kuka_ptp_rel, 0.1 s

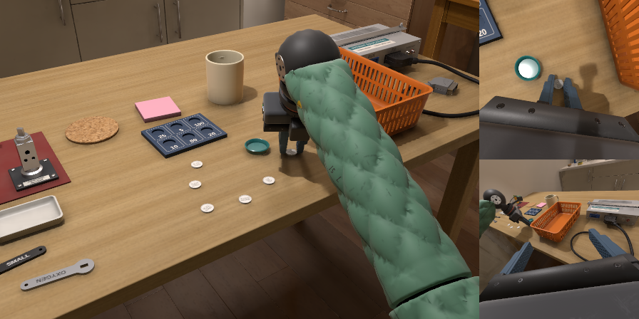R joints -19 18 30 131 -109 60 -40, 560 -441 190, 84 44 -31, 47 -88 2, 110. L joints 20 -8 -21 93 7 -91 163, 789 -79 18, 31 -26 -91, -64 -77 0, 19. Torso joints 786. Camera 328 457 457, 62 -55 -56, -66 -75 1

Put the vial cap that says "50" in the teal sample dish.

R: PTP_REL {A1 0.02, A2 0.02, A3 0.01, A4 0.04, A5 -0.02, A6 0.03, A7 0.07}
L: PTP_REL {A1 0.90, A2 0.25, A3 0.16, A4 -0.10, A5 0.35, A6 -0.58, A7 0.55}
L: GRIP(15.1)
